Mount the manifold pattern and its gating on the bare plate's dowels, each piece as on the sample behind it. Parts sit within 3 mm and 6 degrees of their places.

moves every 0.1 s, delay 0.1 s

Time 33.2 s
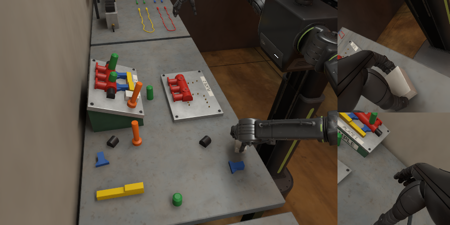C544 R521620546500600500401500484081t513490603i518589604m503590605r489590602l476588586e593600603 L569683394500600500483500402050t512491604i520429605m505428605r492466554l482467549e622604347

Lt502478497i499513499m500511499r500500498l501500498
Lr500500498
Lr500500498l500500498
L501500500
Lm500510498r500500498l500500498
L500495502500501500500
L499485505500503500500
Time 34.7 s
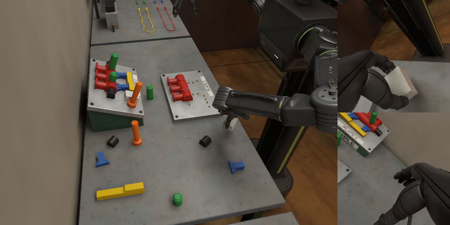C544 R521620546500600500401500484081t513490603i518589604m503590605r489590602l476588586e593600603 L560672416500600500444500417049t513491605i520430605m505429605r491465547l482465543e596601354

L477494562501533500500e429498555
L477497562501533501500e434492563
L478499561501533501500e438488573
L479502558501532501500e447487576
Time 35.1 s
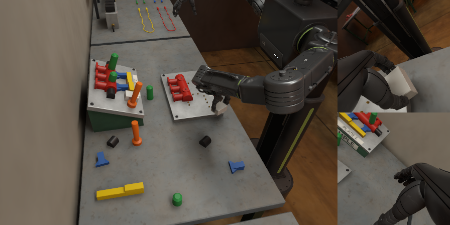C544 R521620546500600500401500484081t513490603i518589604m503590605r489590602l476588586e593600603 L552671436500600500417500444049t513491605i520430605m505429605r491465547l482465543e572600371

L481505551500528501500e458490573
L485510541500522501500e470497562
L490510528500515501500e482500543
L495507515
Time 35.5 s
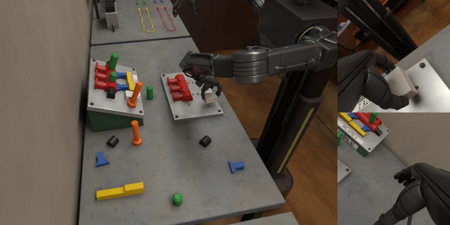C544 R521620546500600500401500484081t513490603i518589604m503590605r489590602l476588586e593601603 L545672454501600500404501474049t513491605i520430605m505429605r491465547l482465543e557596394

L499503505501504501500
hold
hold
hold
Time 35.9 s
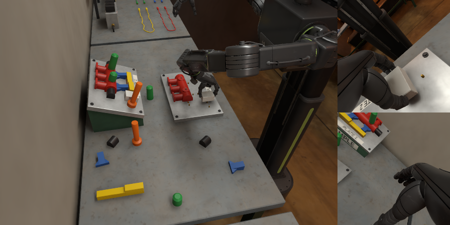C544 R521620546500600500401500484081t513490603i518589604m503590605r489590602l476588586e593600603 L544674457500600500402500481049t513491605i520430605m505429605r491465547l482465543e555597400

hold
hold
hold
L501499498
hold
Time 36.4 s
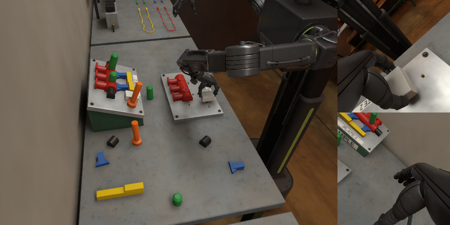C544 R521620546500600500401500484081t513490603i518589604m503590605r489590602l476588586e593600603 L544674457500600500402500481049t513491605i520430605m505429605r491465547l482465543e555597400

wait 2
L501500499
L501501499
L501503498
L501504499
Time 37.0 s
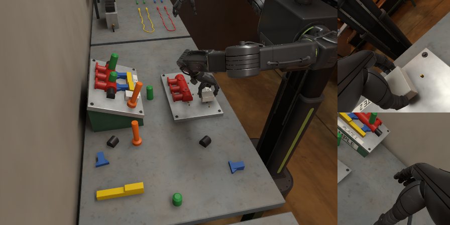C544 R521620546500600500401500484081t513490603i518589604m503590605r489590602l476588586e593600603 L544674457500600500402500481049t513491605i520430605m505429605r491465547l482465543e555597400

L501505499
L501505499
L501505499
L501505499
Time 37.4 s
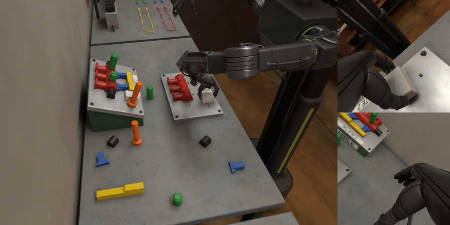C544 R521620546500600500401500484081t513490603i518589604m503590605r489590602l476588586e593600603 L544676457500600500402500481049t513491605i520430605m505429605r491465547l482465543e555598400

L501505499
L501506499
L502505500
L502504500
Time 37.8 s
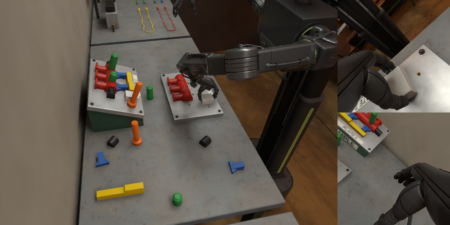C544 R521620546500600500401500484081t513490603i518589604m503590605r489590602l476588586e593600603 L543678457500600500402500481049t513491605i520430605m505429605r491465547l482465543e554599400

Lt501478496i500512499m499510498r500499499
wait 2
Lt500488499i500506500m500505499
L501503499t500500501i499500500m501500500r500501500
Lt500501500i500499500m500499500
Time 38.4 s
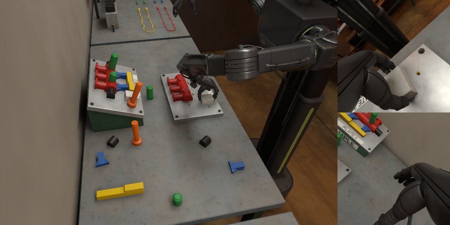C544 R521620546500600500401500484081t513490603i518589604m503590605r489590602l476588586e593600603 L544678457500600500402500481049t513492604i520430605m505430605r491464547l482465543e554600401

L501502499t500501500i500498500m500498500
Lt500501500i500498500m500498500
R501499499 L501497499t500502500i500497500m500497500
L502489499t500505500i500495500m500495500r500500503l500501503
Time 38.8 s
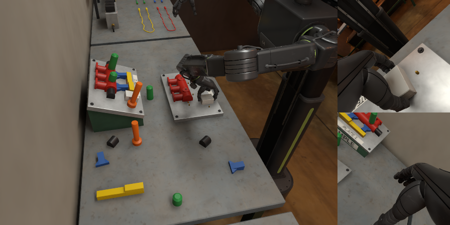C544 R521620546500600500401500484081t513490603i518589604m503590605r489590602l476588586e593600603 L543679457500600500402500481054t513494605i520427605m505427605r491465547l482465543e554600401

L502482497500499500500i500496500m500497500r500501503
L505476487500494500500t500503500i500498500r500501506l500502505e507483483
L508475472500487500500e515479467
L512478456500479500500l500500502e526479449
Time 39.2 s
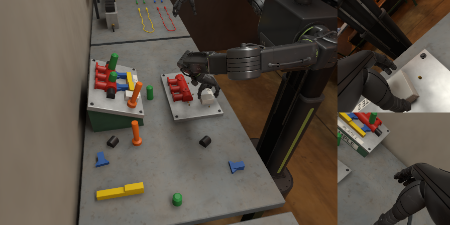C544 R521620546500600500401500484081t513490603i518589604m503590605r489590602l476588586e593600603 L544674455500600500402500478062t512498605i520423605m505424605r492466552l482467547e555598398

L515482443500473500500r500500502l501500501e537484437
L516487436500469499500r500500502l501500501e546489433
L517491433500468499500t500498500i500503500m500503500r500500502l501500502e553493435
L518494433500467499500t500492500i500509500m500509500e559495440
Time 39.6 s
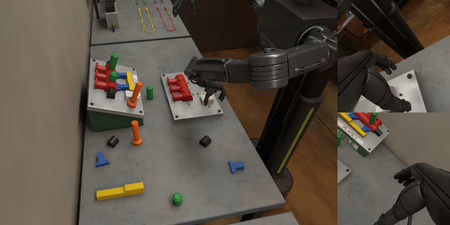C544 R521620546500600500401500484081t513490603i518589604m503590605r489590602l476588586e593600603 L548668437499600500413499450062t512499605i520423605m505424605r492466555l482467549e566591380

L518496433500467499500t500489500i500512500m500512500e567504442
L518498433500467499500t500489500i500510500m500507500e571511448
L518500433500467499500t500497500m500505500e574514455
L518502432500468500500t500497500
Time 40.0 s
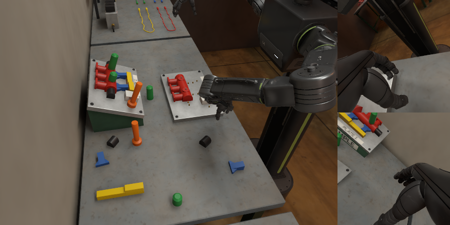C544 R521620546500600500401500484081t513490603i518589604m503590605r489590602l476588586e593601603 L553667416499600501437500422040t513488605i520435605m505434605r492466555l482467550e586592360

L518504432500468500500t500501500m500501500
L518506432500468499500t500494499i499504499m500502499r500500499l500500499
L518508433499467499500t500498500i500501500m500501500r500501500l500501500
L517511435499468499500t500495499i500502500m500502500r500500499
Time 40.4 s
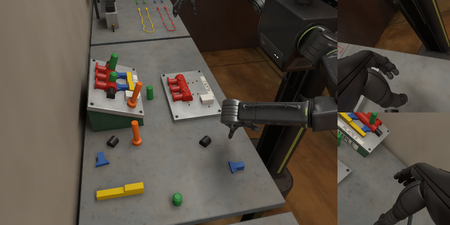C544 R521620546500600500401500484081t513490603i518589604m503590605r489590602l476588586e593600603 L558668394499600501469501405035t513485604i520438605m505437604r492466555l482467550e610597349

L516514439499470499500t500500501i500498500m500500501r500500501
L513517450499476500500t500501500i500499500
L510518462499482500500t500501500l500499500
L506514477499489500500
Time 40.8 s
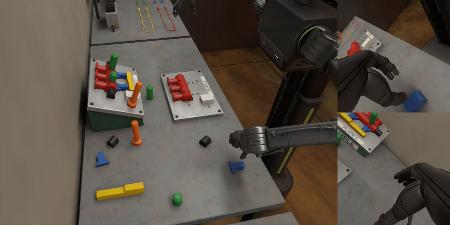C544 R521620546500600500401500484081t513490603i518589604m503590605r489590602l476588586e593600603 L563673375500600501501501400035t513484605i520437605m505437605r492466556l482468550e628602347

hold
hold
L501500499
hold
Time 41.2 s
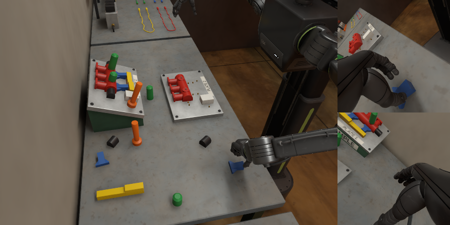C544 R521620546500600500401500484081t513490603i518589604m503590605r489590602l476588586e593600603 L564676371500600501508501400034t513484604i520437605m505437605r492466556l482467550e631603347

hold
hold
hold
L500499502
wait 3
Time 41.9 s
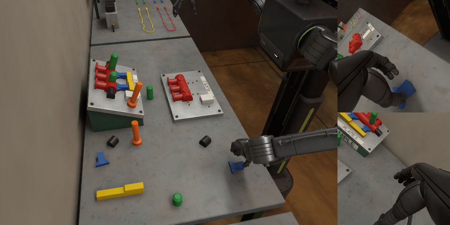C544 R521620546500600500401500484081t513490603i518589604m503590605r489590602l476588586e593600603 L564675371500600500508500400034t513484604i520437605m505437605r492466556l482467550e631603347

hold
L501505501
L501511501
L501517501
L500519501t500497500i500502500m500503500
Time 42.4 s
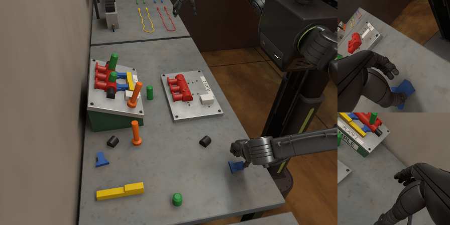C544 R521620546500600500401500484081t513490603i518589604m503590605r489590602l476588586e593600603 L564678371500600501508501400034t513484604i520437605m505437605r492466556l482467550e630603347

L501518501t500492500i500508500m500509500
L501515500t500488500i500511500m500512500
L501509500t500498500i500502500m500501499
Lt501493498i499502499m500503498r500500499l501500499
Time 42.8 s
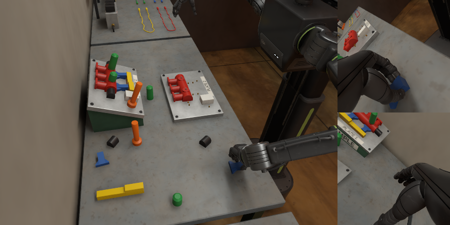C544 R521620546500600500401500484081t513490603i518589604m503590605r489590602l476588586e593600603 L564683371500600501508501400019t513477605i520445605m505445606r492466556l482467550e627604347

L501502500t501486496i499505498m500506497r500500497l501500498
Lt502482494i499508498m500509497
Li499508498l500500498
Li499509498m499509497r500500498l500500498
Lt501484495r500500498
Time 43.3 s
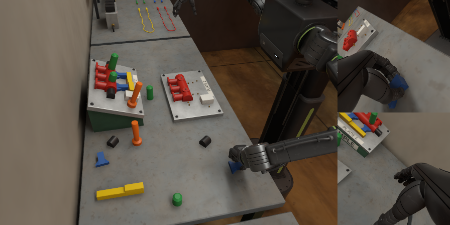C544 R521620546500600500401500484081t513490603i518589604m503590605r489590602l476588586e593600603 L564684371500600500508500400017t513475604i520445605m506445604r492466553l482467548e627604347

Lr500500498l501500498
Lr500500498
hold
L500495503r500500498l500500498
L499485509
L495477522
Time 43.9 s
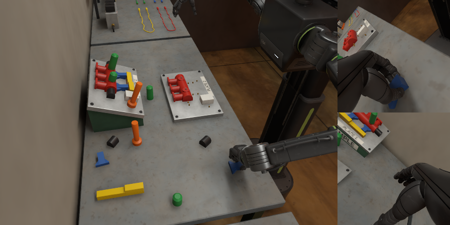C544 R521620546500600500401500484081t513490603i518589604m503590605r489590602l476588586e593600603 L564684371500600500508500400017t513475604i520445605m505446605r492467550l483467545e627604347

L490475539500499500500r500499498l500499499
L485477553
L482480563500498500500
L482482567
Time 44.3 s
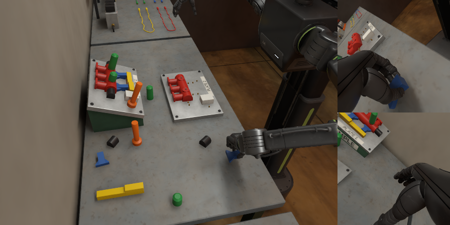C544 R521620546500600500401500484081t513490603i518589604m503590605r489590602l476588586e593600603 L561677381500600500508500400017t513475604i520445605m505446605r492466548l482466543e626603347

L482484569
L482485570501499501500
L482487570501498501500r500499499l500499499
L482488570
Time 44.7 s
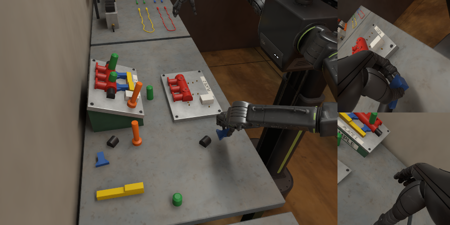C544 R521620546500600500401500484081t513490603i518589604m503590605r489590602l476588586e593600603 L555672403500600499510499400017t513475604i520445605m505446605r492466548l482466543e615601348

L481488571501498500500
L481489571
L482491571
L482493571502498501500e439488536
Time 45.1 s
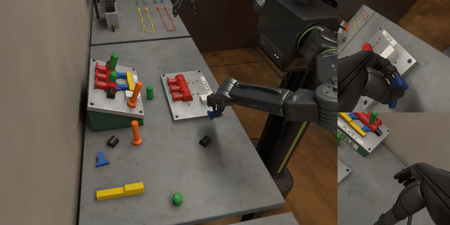C544 R521620546500600500401500484081t513490603i518589604m503590605r489590602l476588586e593600603 L548668425500600499512499401017t513475604i520445605m505446605r492465547l482465542e597598354

L482494571e440487542
L481497571501498501500e442488547
L481501571e445492552
L483508566e451498553
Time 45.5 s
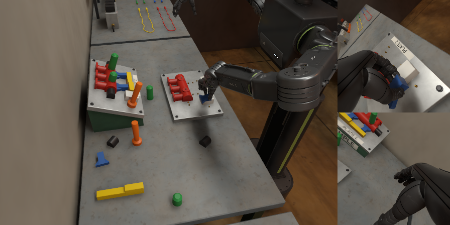C544 R521620546500600500401500484081t513490603i518589604m503590605r489590602l476588586e593600603 L542666448500600500513500401017t513475604i520445605m505446605r492465547l482465542e578594366

L485516557501499501500t500483495r499499500e459503551
L490521542
L494522524501499501500
L498518510
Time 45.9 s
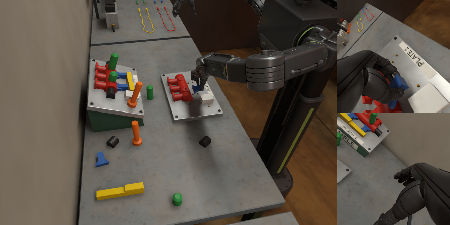C544 R521620546500600500401500484081t513490603i518589604m503590605r489590602l476588586e593601603 L537670468500600499514499401017t512475604i520445605m505446605r491464547l482465542e563594382

hold
L501505500
hold
hold
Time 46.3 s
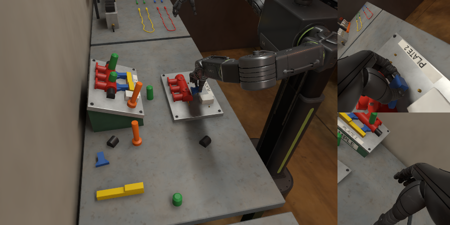C544 R521620546500600500401500484081t513490603i518589604m503590605r489590602l476588586e593601603 L536675470500600500515500401017t512475604i520446605m505446605r491464547l482465542e561596386

hold
hold
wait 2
L502499498
hold
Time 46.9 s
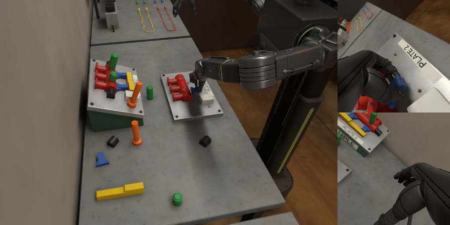C544 R521620546500600500401500484081t513490603i518589604m503590605r489590602l476588586e593601603 L536675470500600500515500401017t512475604i520446605m505446605r491464547l482465542e561596386

hold
L501500499
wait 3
L500500499500499500500
L499500499500497500500
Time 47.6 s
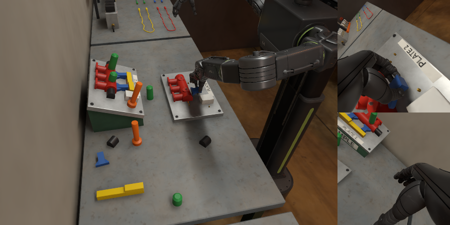C544 R521620546500600500401500484081t513490603i518589604m503590605r489590602l476588586e593601603 L536675470500600500515500401017t512475604i520446605m505446605r491464547l482465542e561596385

L499502499
L500504499
L501506499
L501506499
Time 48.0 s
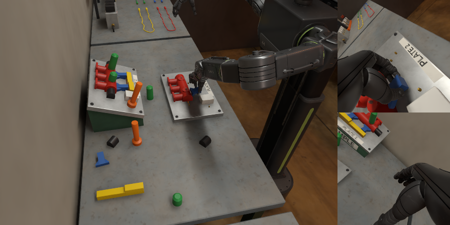C544 R521620546500600500401500484081t513490603i518589604m503590605r489590602l476588586e593601603 L535676470500600500517500402017t512475604i520446605m505446605r491464547l482465542e561596386

L501506499
L501506500
L501507500
L501506500t502483494
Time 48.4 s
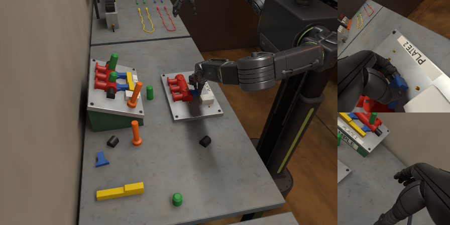C544 R521620546500600500401500484081t513490603i518589604m503590605r489590602l476588586e593601603 L535678470500600500517500402017t512475604i520446605m505446605r491464547l482465542e561598386

L501504499
hold
hold
L501502499
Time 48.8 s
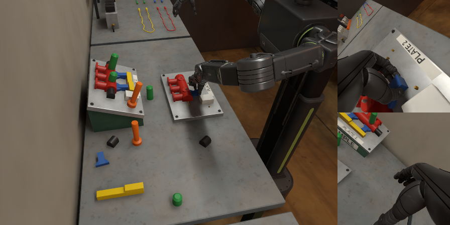C544 R521620546500600500401500484081t513490603i518589604m503590605r489590602l476588586e593601603 L535679470500600500517500402017t512475604i520446605m505446605r491464547l482465542e561599386

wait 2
L501503499t501491498i500504499m500505499
Lt500501500i500501500m500501500
Li500499500m500499500
L501502499t500501500i500498500m500498500
L501500499t500501500i500497500m500497500
L502497499t500502500i500497500m500497500
